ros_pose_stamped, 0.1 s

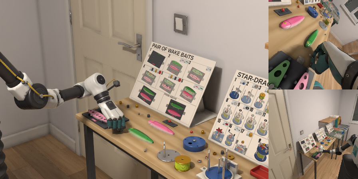R 429 -476 0, 0 0 -100, -34 -94 0, 0, tips 18 36 105, 19 55 107, 6 44 70, -10 40 62, -21 39 56. Base. Camera -961 -1260 837, 83 41 -38, 44 -90 -2
pose: {position: {x: 0.4285, y: -0.4763, z: 0.0004}, orientation: {x: -0.985, y: 0.174, z: 0.000, w: 0.000}}
gripper: {position: 0.0000}
thumb: {thumb_x: 0.0178, thumb_y: 0.0357, thumb_z: 0.1054}
index: {index_x: 0.0189, index_y: 0.0547, index_z: 0.1070}
middle: {middle_x: 0.0063, middle_y: 0.0440, middle_z: 0.0698}
ring: {ring_x: -0.0098, ring_y: 0.0404, ring_z: 0.0622}
little: {little_x: -0.0212, little_y: 0.0394, little_z: 0.0563}
base: {forward: 0.0000, left: 0.0000, turn_left: 0.000}

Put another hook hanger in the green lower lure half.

pose: {position: {x: 0.4288, y: -0.4763, z: 0.0064}, orientation: {x: -0.985, y: 0.174, z: 0.000, w: 0.001}}
gripper: {position: 0.0002}
thumb: {thumb_x: 0.0178, thumb_y: 0.0369, thumb_z: 0.1047}
index: {index_x: 0.0189, index_y: 0.0527, index_z: 0.1070}
middle: {middle_x: 0.0063, middle_y: 0.0439, middle_z: 0.0686}
ring: {ring_x: -0.0099, ring_y: 0.0405, ring_z: 0.0615}
little: {little_x: -0.0210, little_y: 0.0402, little_z: 0.0548}
base: {forward: 0.0001, left: 0.0000, turn_left: 0.000}
